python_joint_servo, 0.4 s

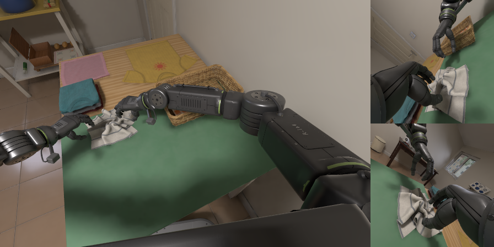R joints 67 9 -89 70 92 -23 -26, 544 162 895, 10 34 -93, 28 89 36, 36, tips 12 15 104, 18 63 105, 4 64 105, -11 64 102, -23 66 91. L joints 85 78 -120 107 39 2 37, 499 300 897, 30 -21 -93, -77 52 -37, 36, tips 12 -15 104, 17 -64 105, 4 -64 105, -11 -64 102, -23 -65 91. Torso joints 753. Base. Head -8 55. Camera 125 -7 1412, 57 -8 -82, -14 -99 0
right.servo_j([1.163, 0.159, -1.562, 1.218, 1.601, -0.403, -0.458])
right.gripper.move(0.036)
right.move_thumb(0.012, 0.015, 0.104)
right.move_index(0.018, 0.063, 0.105)
right.move_middle(0.004, 0.064, 0.105)
right.move_ring(-0.011, 0.064, 0.102)
right.move_little(-0.023, 0.066, 0.091)
left.servo_j([1.485, 1.355, -2.096, 1.863, 0.688, 0.034, 0.653])
left.gripper.move(0.036)
left.move_thumb(0.012, -0.015, 0.104)
left.move_index(0.017, -0.064, 0.105)
left.move_middle(0.004, -0.064, 0.105)
left.move_ring(-0.011, -0.064, 0.102)
left.move_little(-0.023, -0.065, 0.091)
torso.move(0.753)
base.move(0.000, 0.000, 0.000)
head.move(-0.139, 0.958)

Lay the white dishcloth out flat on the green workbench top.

right.servo_j([1.040, 0.088, -1.493, 1.074, 1.685, -0.403, -0.700])
left.servo_j([1.219, 1.311, -1.920, 1.747, 0.757, 0.130, 0.517])
left.gripper.move(0.037)
left.move_little(-0.023, -0.066, 0.091)
